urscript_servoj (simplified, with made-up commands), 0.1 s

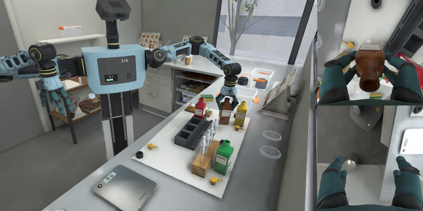R joints 93 93 -65 141 113 -107 18, 281 -299 300, 0 0 -100, 83 56 0, 112, tips 19 -66 131, 19 66 131, -19 66 131, -19 -66 131. L joints 32 105 -48 99 -79 74 -123, 351 553 160, -1 1 -100, -50 -86 0, 48, tips 19 32 130, 19 -32 131, -19 -32 131, -19 32 131. Torso joints 818. Base. Camera 1114 -191 667, -82 35 -45, 39 92 0
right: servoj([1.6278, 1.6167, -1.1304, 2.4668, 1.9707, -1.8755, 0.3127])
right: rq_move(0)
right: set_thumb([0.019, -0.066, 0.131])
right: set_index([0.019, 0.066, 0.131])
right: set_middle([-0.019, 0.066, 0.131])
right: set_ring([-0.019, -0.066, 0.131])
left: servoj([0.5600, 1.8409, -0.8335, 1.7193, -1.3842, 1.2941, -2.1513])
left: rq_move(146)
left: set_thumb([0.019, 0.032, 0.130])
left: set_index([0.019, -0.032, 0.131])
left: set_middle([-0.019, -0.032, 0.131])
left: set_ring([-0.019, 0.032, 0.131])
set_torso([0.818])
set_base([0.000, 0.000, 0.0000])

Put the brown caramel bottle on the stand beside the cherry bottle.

right: servoj([1.6305, 1.6278, -1.1282, 2.4727, 1.9759, -1.8746, 0.3084])
left: servoj([0.6063, 1.8618, -0.7913, 1.9385, -1.4100, 1.3325, -2.1137])
left: rq_move(180)
left: set_thumb([0.019, 0.002, 0.119])
left: set_index([0.019, 0.014, 0.108])
left: set_middle([-0.019, 0.014, 0.108])
left: set_ring([-0.019, -0.014, 0.108])
set_base([0.000, 0.000, -0.0002])
